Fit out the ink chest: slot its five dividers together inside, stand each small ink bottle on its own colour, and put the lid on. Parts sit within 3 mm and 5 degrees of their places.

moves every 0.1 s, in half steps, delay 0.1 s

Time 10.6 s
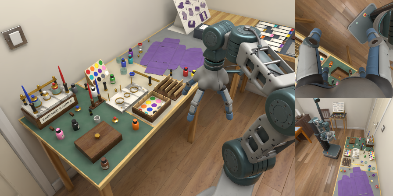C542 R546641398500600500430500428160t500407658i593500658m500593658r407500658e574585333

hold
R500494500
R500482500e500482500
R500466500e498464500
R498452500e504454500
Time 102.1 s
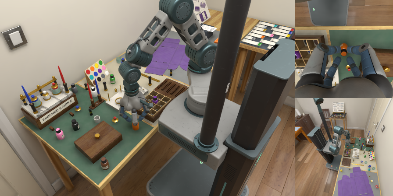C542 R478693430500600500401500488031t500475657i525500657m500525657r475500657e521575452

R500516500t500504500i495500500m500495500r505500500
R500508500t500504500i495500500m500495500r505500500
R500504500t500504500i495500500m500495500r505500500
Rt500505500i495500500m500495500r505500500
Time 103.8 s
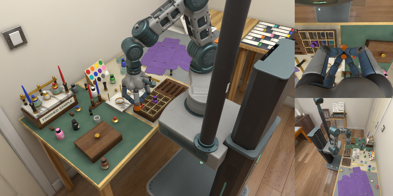C542 R481672442500600500401500488015t500483656i517500657m500517657r483500657e536567461

R530490600
R527512589
R521528572
R513534546
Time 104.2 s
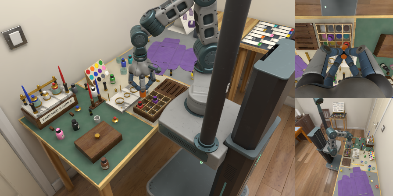C542 R487671461500600499401500488015t500483656i517500657m500517657r483500657e546566467

R508534523
R503526508
R500516502
R500508500
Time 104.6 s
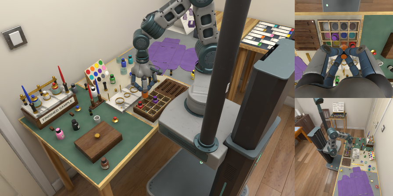C542 R489678466500600500401500488015t500483656i517500657m500517657r483500657e544567468

R500506500
hold
hold
hold
R498506500
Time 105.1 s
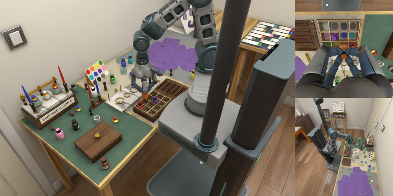C542 R489679466500600500401500488015t500483656i517500657m500517657r483500657e543567468

R496514500500500502500
R496524500
R500532500e482512496
R500536500
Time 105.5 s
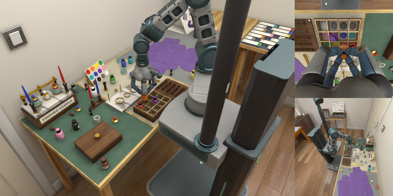C542 R488683466500600500401500488015t500483656i517500657m500517657r483500657e541567468

R502536500
R500536500
R500532500
R500526500
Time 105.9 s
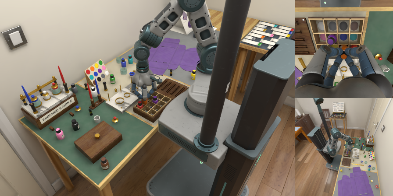C542 R488691466500600500401500488015t500483656i517500657m500517657r483500657e536570467

R500520500
R500512500
R502506500t500509495i484500491m500484491r517500490
R502504500t500503498i494500497m500494497r506500497
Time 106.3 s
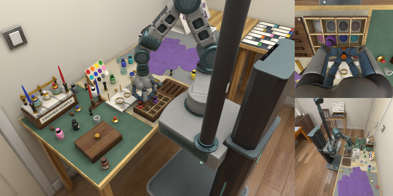C542 R488695466499600500401499488015t500483656i517500657m500517657r483500657e532572467

Rt500499500i501500500m500501500r499500500
Rt500497500i503500500m500503500r497500500
R500502500t500497500i504500500m500504500r496500500
hold
Rm500503500r497500500
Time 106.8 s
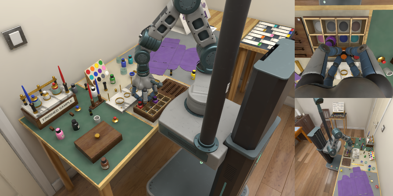C542 R488695466499600500401499488022t500479656i521500657m500520657r479500657e532572467

R500496500t500499501i502500500
R500484500t500498501
R500468500m500501500r499500500
R506448505
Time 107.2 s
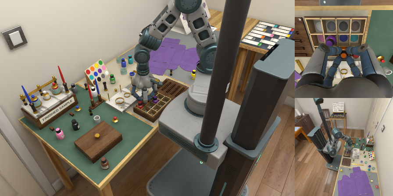C542 R488693466499600500401499488026t500478657i523500657m500523657r477500657e533572467

R515436512
R537440530
R559454548t500498500i502500500m500502500r498500500
R574470562
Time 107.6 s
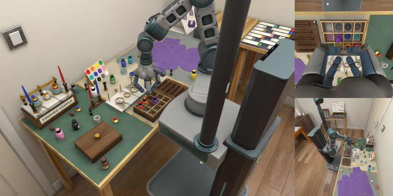C542 R494681471499600500401499488027t500477657i523500657m500523657r477500657e545567468

R581482569
R585492571
R587498571
R585500571
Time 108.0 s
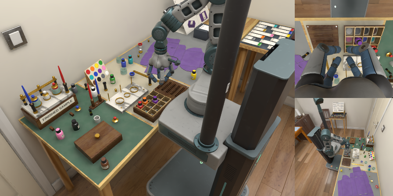C542 R511677485499600500401499488031t500475657i525500657m500525657r475500657e562565468

R585500571
R585500571
R585500569
R585500571e526508501
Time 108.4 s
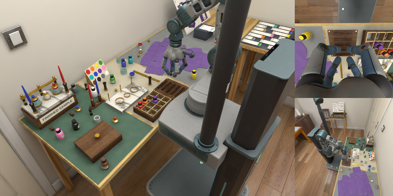C542 R530677501499600500401499488031t500475657i525500657m500525657r475500657e571564466

R585502571
R585506569
R581512571
R574526564
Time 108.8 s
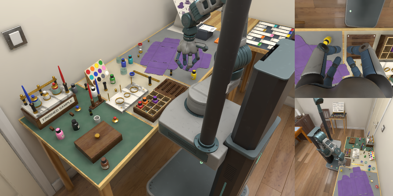C542 R548678516499600499401499488031t500475657i525500657m500525657r475500657e576566468

R565536553
R543540535
R522540520
R507530507
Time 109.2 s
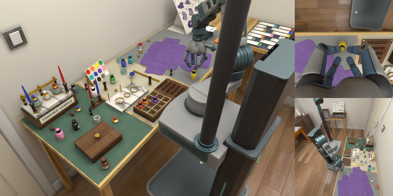C542 R560686526499600499401499488031t500475657i525500657m500525657r475500657e577569477

R500520502
R498510500
R498506498
hold
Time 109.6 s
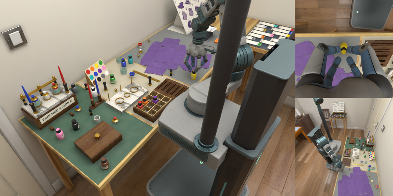C542 R561690526500600500401500488031t500475657i525500657m500525657r475500657e576571481

R500500500
hold
hold
R500508500
R502516500498498500500
